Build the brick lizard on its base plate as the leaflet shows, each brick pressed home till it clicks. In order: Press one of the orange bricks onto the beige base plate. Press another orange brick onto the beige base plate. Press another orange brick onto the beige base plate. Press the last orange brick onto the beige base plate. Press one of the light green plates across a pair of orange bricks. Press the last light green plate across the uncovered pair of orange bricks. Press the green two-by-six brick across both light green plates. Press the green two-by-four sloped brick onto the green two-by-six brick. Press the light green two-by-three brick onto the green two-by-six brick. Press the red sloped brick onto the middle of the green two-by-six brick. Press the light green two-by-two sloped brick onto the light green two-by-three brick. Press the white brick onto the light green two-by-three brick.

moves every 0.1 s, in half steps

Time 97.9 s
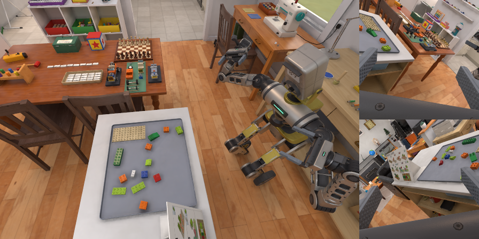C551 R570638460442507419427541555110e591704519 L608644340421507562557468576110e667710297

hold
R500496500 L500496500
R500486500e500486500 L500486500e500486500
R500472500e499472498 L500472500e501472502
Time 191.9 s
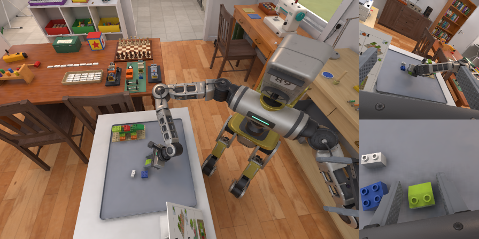C551 R457714347429571503504500600048e479650410 L593611288401507515512468594110e666677280

hold
hold
R498500501500500500460
R498500501500500500460
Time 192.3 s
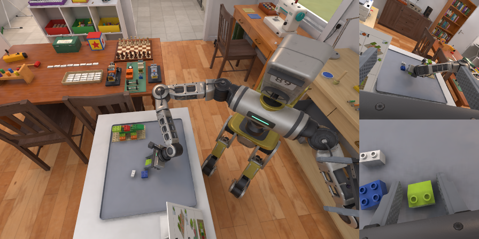C551 R457715347429571503504500600037e479650410 L593611288401507515512468594110e666677280

R500500500500500500464
hold
R500496500
R497478502
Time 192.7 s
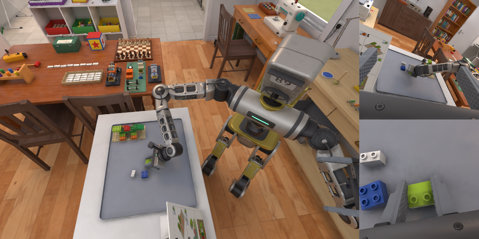C551 R457714347429571503504500600031e479650410 L593611288401507515512468594110e666677280

R491454508500498500500
R476436522
R459430537500496500500
R443438549500494500500
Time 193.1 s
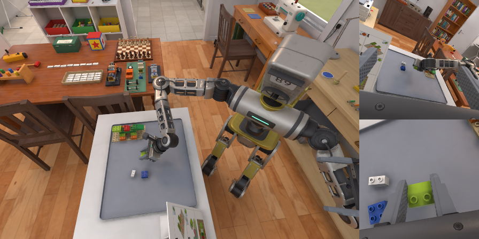C551 R451701353429571501502500600031e479645419 L593611288401507515512468594110e666677280

R436448556500494500500
R430460562500494500500
R428470563500494500500
R426476564498492501500
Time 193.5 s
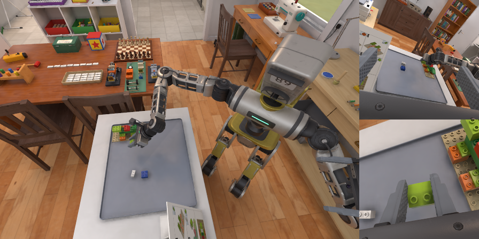C551 R436693366430571498497500600031e483642436 L593611288401507515512468594110e666677280

R425482565498492501500
R426488566500494500500
R426492566501494502500
R426498566501492502500
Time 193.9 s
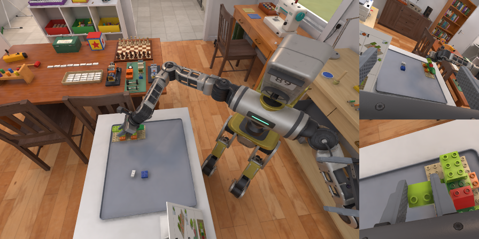C551 R419690380429571494492500600031e489642447 L593611288401507515512468594110e666677280

R426502564500492500500
R439508554500494500500
R454514540500496500500
R476520522
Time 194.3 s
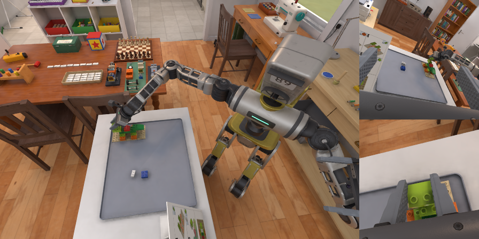C551 R408692390430571491488500599031e491642451 L593611288401507515512468594110e666677280

R493522507
R500516500
hold
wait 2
R500502500
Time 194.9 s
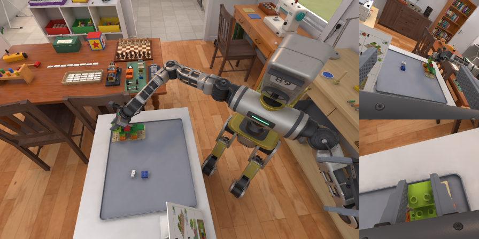C551 R407695391430571491487500599031e491642450 L593611288401507515512468594110e666677280

R500504500
R500504500500502500500
hold
hold
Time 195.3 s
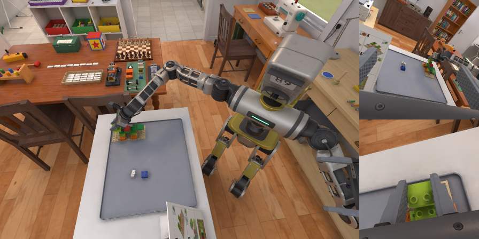C551 R407696391430571492488500599031e491643450 L593611288401507515512468594110e666677280

hold
R499498498
R500498496
R499500498
R502500503
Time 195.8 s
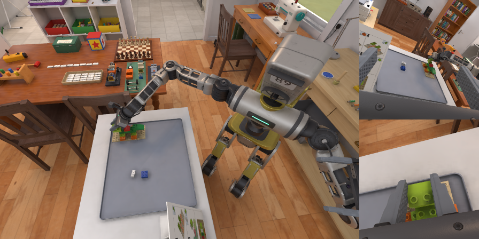C551 R407696391430571492488500599031e491643450 L593611288401507515512468594110e666677280

hold
R501500502
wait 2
R502500499
R504500500
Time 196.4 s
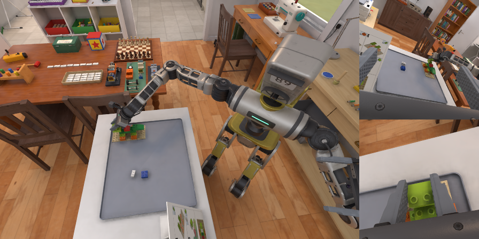C551 R407696391430571492488500599031e491643450 L593611288401507515512468594110e666677280

R502500499
R497500502
R496500500
hold
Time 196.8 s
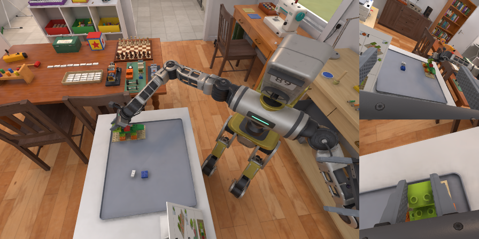C551 R407696391430571492488500599031e491643450 L593611288401507515512468594110e666677280

hold
hold
R500504500
R500506500
R503506501
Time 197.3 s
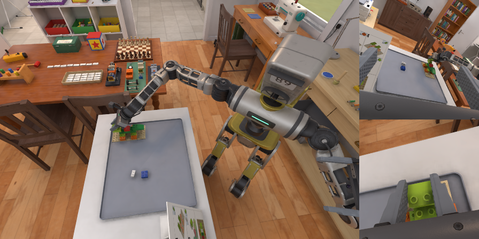C551 R407696391430571492488500599031e491643450 L593611288401507515512468594110e666677280

R503506501
R505510501
R508514502502500496500
R510518501501500495500
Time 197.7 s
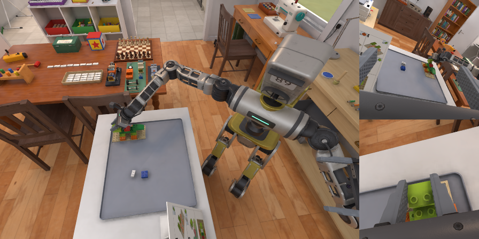C551 R407697391429570491488500599031e491643450 L593611288401507515512468594110e666677280

R511522503500500493500
R510518501
R508518502501500495500
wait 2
R505514501502500496500
R504508502501500497505
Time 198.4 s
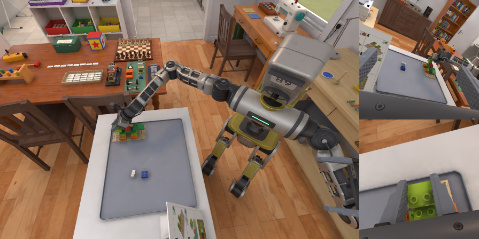C551 R408697391430571492488500599031e491643450 L593611288401507515512468594110e666677280

R503504501500500500500
R500500500500500500510
hold
R500492500
